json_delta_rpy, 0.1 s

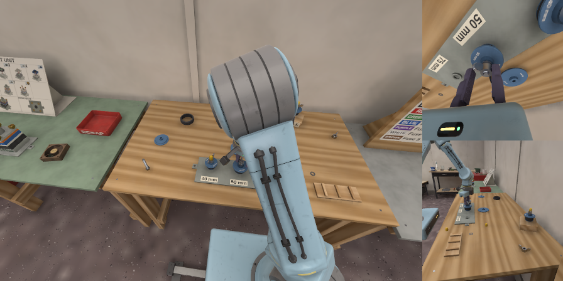R 425 132 77, -1 0 -100, 45 89 0, 32. Base. Camera 17 194 653, 65 8 -76, 12 -99 0

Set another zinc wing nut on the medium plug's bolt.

{"arm": {"position": {"x": -2.4, "y": 2.5, "z": 8.5}, "rotation": {"roll": 0.4, "pitch": 0.1, "yaw": 11.9}}}
